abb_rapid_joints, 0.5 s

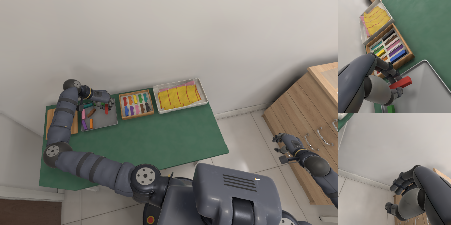R joints 86 91 -82 137 -115 54 -141, 442 -300 111, 17 4 -99, 95 25 17, 25, tips 15 27 125, 21 67 125, 4 67 125, -12 67 121, -28 69 109. L joints 70 95 -73 74 126 -82 -81, 385 594 65, -3 4 -100, -53 84 5, 10, tips 15 -34 124, 24 -57 126, 6 -59 125, -10 -43 56, -22 -42 51. Torso joints 528. Base. Camera 20 145 924, 46 11 -88, 30 -95 3
T_ROB_R: MoveAbsJ [85.8,91.3,-81.7,136.7,-114.8,53.7,-140.6], vmax, fine, tool0;
T_ROB_R: g_MoveTo 24.9;
T_ROB_R: Set_thumb [15.0,26.9,124.5];
T_ROB_R: Set_index [20.9,66.9,125.0];
T_ROB_R: Set_middle [3.9,66.7,125.4];
T_ROB_R: Set_ring [-12.3,67.2,121.3];
T_ROB_R: Set_little [-27.7,69.1,109.3];
T_ROB_L: MoveAbsJ [70.3,94.8,-73.0,74.1,126.0,-81.8,-81.2], vmax, fine, tool0;
T_ROB_L: g_MoveTo 9.5;
T_ROB_L: Set_thumb [14.9,-33.5,124.2];
T_ROB_L: Set_index [24.2,-57.2,126.0];
T_ROB_L: Set_middle [6.1,-58.8,125.0];
T_ROB_L: Set_ring [-10.0,-43.2,55.7];
T_ROB_L: Set_little [-21.7,-41.6,51.1];
Set_torso [527.5];
Set_base [0.0,0.0,0.0];

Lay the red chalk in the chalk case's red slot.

T_ROB_R: Set_thumb [15.4,26.3,124.0];
T_ROB_R: Set_middle [3.9,66.7,125.3];
T_ROB_R: Set_little [-27.6,69.3,109.3];
T_ROB_L: MoveAbsJ [71.4,84.3,-69.1,74.4,115.4,-78.7,-66.6], vmax, fine, tool0;
T_ROB_L: g_MoveTo 0.0;
T_ROB_L: Set_thumb [16.8,-45.5,120.7];
T_ROB_L: Set_index [23.0,-49.5,123.1];
T_ROB_L: Set_middle [5.8,-54.0,123.1];
T_ROB_L: Set_ring [-10.3,-42.8,55.8];
T_ROB_L: Set_little [-21.2,-41.1,51.5];
Set_base [-0.1,0.0,0.0];
